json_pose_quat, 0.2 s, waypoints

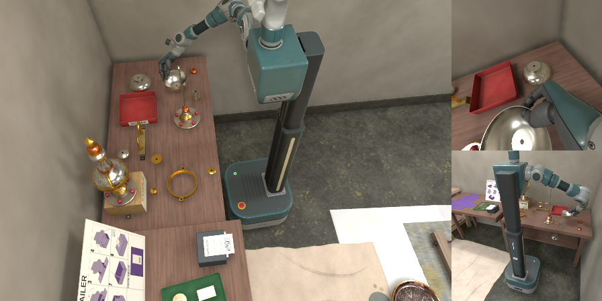R 457 -449 821, 15 73 -67, 80 -48 -35, 0, tips 16 41 123, 21 52 126, 9 53 125, -12 48 122, -28 49 109. Base. Camera 351 858 2165, -9 -51 -86, -99 17 0
{"arm": {"position": [0.457, -0.449, 0.821], "rotation": [0.327, -0.825, -0.389, -0.246], "gripper": 0.000, "thumb": [0.016, 0.041, 0.123], "index": [0.021, 0.052, 0.126], "middle": [0.009, 0.053, 0.125], "ring": [-0.012, 0.048, 0.122], "little": [-0.028, 0.049, 0.109]}, "base": [0.000, 0.000, 0.000]}

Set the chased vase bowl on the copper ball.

{"arm": {"position": [0.462, -0.437, 0.873], "rotation": [0.338, -0.801, -0.437, -0.230], "thumb": [0.021, 0.081, 0.099], "index": [0.019, 0.027, 0.112], "middle": [0.005, 0.039, 0.117], "ring": [-0.011, 0.041, 0.118], "little": [-0.028, 0.050, 0.109]}}
